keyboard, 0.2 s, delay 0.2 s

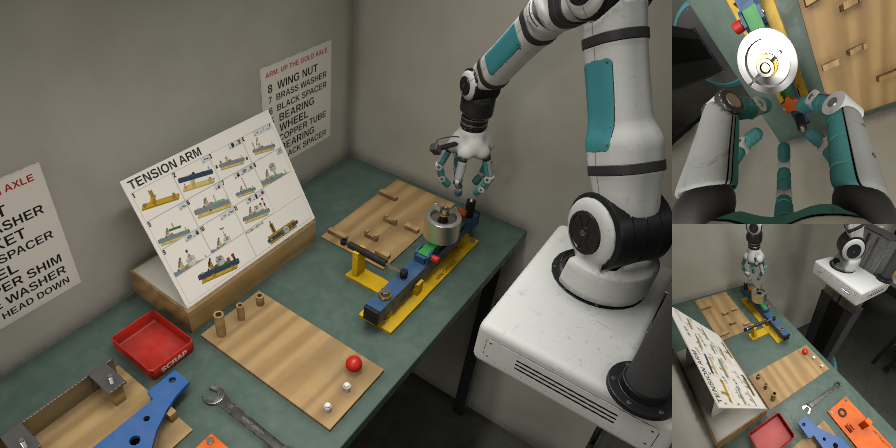R 320 740 1125, 1 100 0, 46 0 89, 58, tips 0 -37 146, 35 -11 146, 22 30 147, -22 30 147, -35 -12 147. Base. Camera 953, 1 61 79, 100 -2 0

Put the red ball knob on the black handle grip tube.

> a26 f1 s38 e1
